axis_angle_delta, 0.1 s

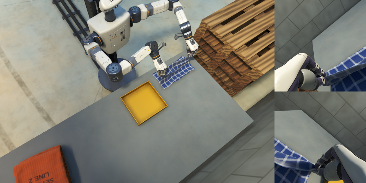R 554 59 913, 21 -3 -98, 97 -14 21, 0, tips 14 41 125, 22 53 126, 3 52 125, -12 47 122, -27 49 110. L 593 337 914, 21 -3 -98, -97 14 -21, 0, tips 16 -38 126, 22 -51 126, 4 -47 126, -12 -47 121, -28 -49 110. Base. Camera 881 -526 2006, -28 29 -91, 68 73 2

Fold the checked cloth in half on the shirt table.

right position: -1.1 0.1 -0.8; rotation: -0.50 0.73 -0.47 0.1; thumb: 0.3 1.9 -0.7; index: -0.2 -1.3 -0.5; middle: 0.1 -0.5 -0.2; ring: 0.0 0.0 0.0; little: 0.0 0.0 0.0
left position: -1.2 0.3 -0.9; rotation: 0.21 0.98 0.06 0.1; thumb: 0.1 -2.1 -0.8; index: -0.2 1.2 -0.5; middle: 0.0 0.5 -0.3; ring: 0.0 0.0 0.0; little: 0.0 0.0 0.0
base: 0.0 0.0 0.0
